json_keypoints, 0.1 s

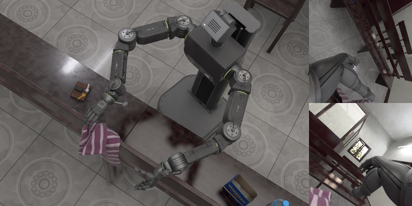R 768 -88 569, 69 15 -70, 69 15 71, 60, tips 13 3 105, 18 76 106, 3 76 105, -11 76 102, -23 77 91. L 789 236 570, 65 -75 -13, -43 -51 74, 81, tips 13 10 103, 18 -89 104, 3 -89 105, -11 -90 102, -24 -88 86. Camera 1048 469 2161, -32 -26 -91, -74 67 7
{"right": {"points": [684.3, -105.4, 654.1, 739.9, -93.5, 541.1, 795.1, -81.8, 597.9], "thumb": [12.5, 3.2, 104.5], "index": [17.8, 76.0, 105.7], "middle": [3.3, 75.8, 105.2], "ring": [-10.6, 76.3, 102.4], "little": [-23.1, 77.3, 90.6]}, "left": {"points": [710.1, 325.7, 586.0, 766.8, 210.6, 607.4, 810.3, 262.1, 532.7], "thumb": [12.7, 10.3, 103.3], "index": [17.7, -89.0, 104.3], "middle": [3.3, -89.5, 105.3], "ring": [-10.6, -90.1, 102.1], "little": [-23.6, -87.9, 85.7]}}

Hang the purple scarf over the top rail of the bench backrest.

{"right": {"points": [629.9, -137.6, 671.7, 683.9, -125.9, 557.3, 741.6, -113.4, 616.2], "thumb": [12.5, 1.3, 104.4], "index": [17.8, 77.5, 105.5], "middle": [3.3, 77.5, 105.1], "ring": [-10.5, 77.9, 102.3], "little": [-23.0, 78.8, 90.0]}, "left": {"points": [710.0, 325.1, 586.4, 766.7, 210.0, 607.7, 810.2, 261.6, 533.1]}}
